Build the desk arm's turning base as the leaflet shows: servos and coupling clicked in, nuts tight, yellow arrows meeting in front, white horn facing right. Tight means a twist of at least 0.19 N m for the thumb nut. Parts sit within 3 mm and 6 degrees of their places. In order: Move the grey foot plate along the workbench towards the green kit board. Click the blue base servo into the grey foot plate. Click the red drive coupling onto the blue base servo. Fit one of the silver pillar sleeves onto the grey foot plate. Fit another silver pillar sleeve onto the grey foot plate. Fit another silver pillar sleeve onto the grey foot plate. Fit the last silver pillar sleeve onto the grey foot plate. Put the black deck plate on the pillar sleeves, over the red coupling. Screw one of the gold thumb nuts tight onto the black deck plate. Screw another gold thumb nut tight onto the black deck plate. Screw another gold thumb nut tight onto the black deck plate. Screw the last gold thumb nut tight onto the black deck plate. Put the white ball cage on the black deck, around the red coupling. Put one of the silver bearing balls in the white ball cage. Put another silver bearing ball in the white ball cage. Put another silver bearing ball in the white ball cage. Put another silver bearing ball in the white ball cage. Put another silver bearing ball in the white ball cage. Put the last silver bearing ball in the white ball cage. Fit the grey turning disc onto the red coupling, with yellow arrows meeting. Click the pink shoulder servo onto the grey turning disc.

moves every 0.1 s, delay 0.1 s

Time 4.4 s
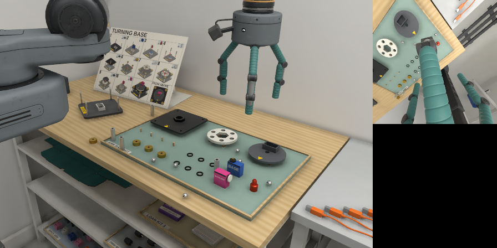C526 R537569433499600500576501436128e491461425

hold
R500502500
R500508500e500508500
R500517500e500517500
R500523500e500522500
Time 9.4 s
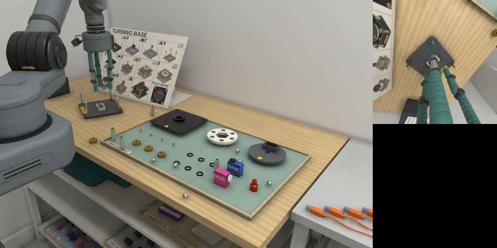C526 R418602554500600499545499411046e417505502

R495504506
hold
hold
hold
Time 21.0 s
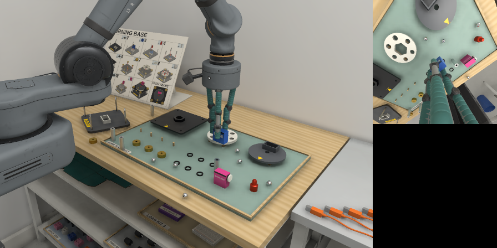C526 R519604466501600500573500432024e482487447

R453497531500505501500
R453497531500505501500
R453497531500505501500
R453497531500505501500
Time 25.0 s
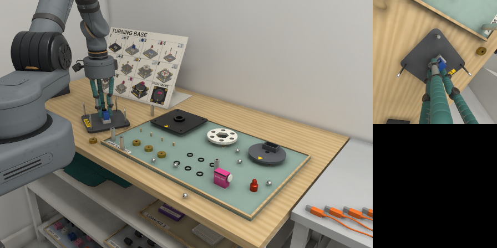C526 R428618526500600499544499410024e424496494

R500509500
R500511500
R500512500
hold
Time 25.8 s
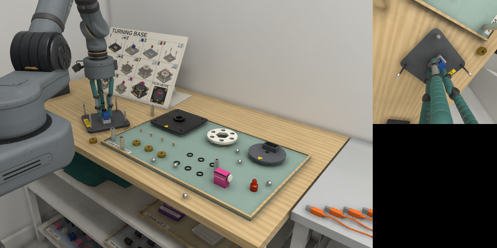C526 R428618526500600499544499410024e424496494

R501498500
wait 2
R500499500
R500500500500500500511
hold
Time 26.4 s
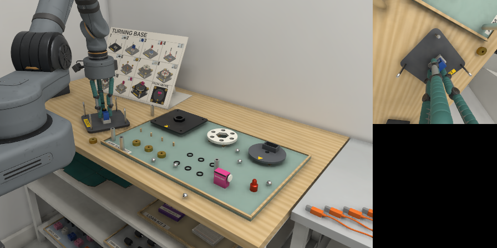C526 R428618526500600499544499410024e424496494

hold
hold
R500499500
R500489500
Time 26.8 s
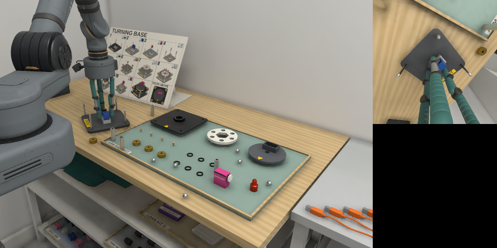C526 R428618526500600499544499410035e424496494

R501477500
R502464498
R506456495
R519465484
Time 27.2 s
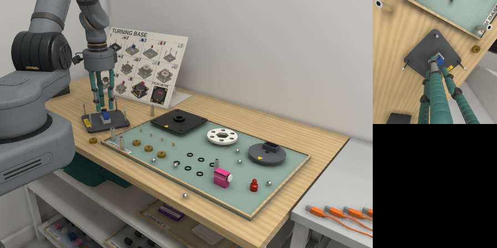C526 R428606525500600500544500410035e424488484

R533480472499500500490
R542494465e521488478
R543501464
R541505464
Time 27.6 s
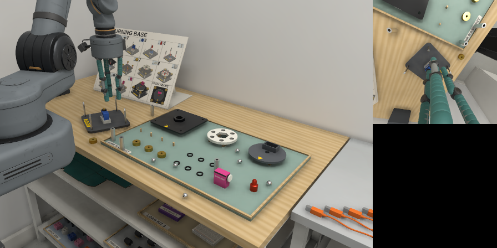C526 R442599513500600500544500410025e433482474

R542505464
R544504463
R543504464
R542505464
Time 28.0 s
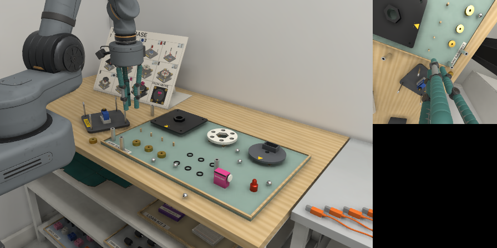C526 R460601498500600500544500410025e445480466

R542504464
R542504464
R542504464
R542504464
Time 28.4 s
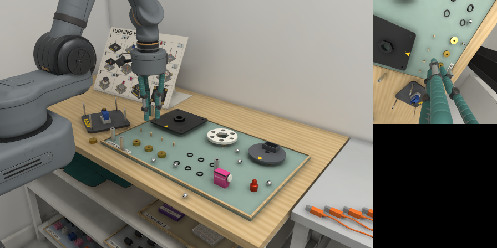C526 R478603482500600500544500410025e458480457

R542504464
R542505464
R542505464
R542504464
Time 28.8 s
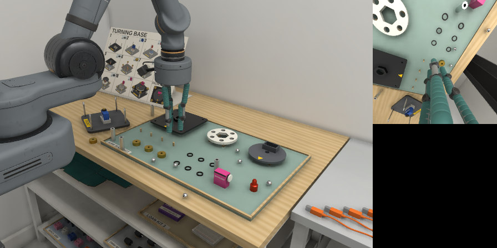C526 R496605467499600500544500410025e472482448

R542504464
R542504464
R542504464
R542505464
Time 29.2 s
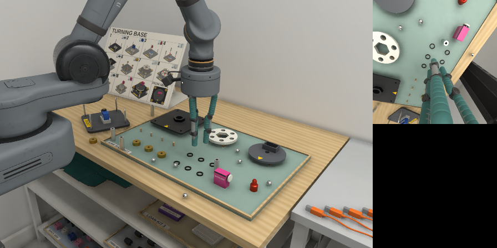C526 R514606452499600500544500410025e485485438

R541505464
R542504464
R541504465
R536505469
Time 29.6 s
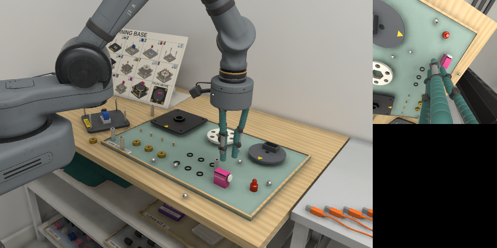C526 R532608436499600500544500410025e497491427

R530506474
R521507483
R513507490
R506504496
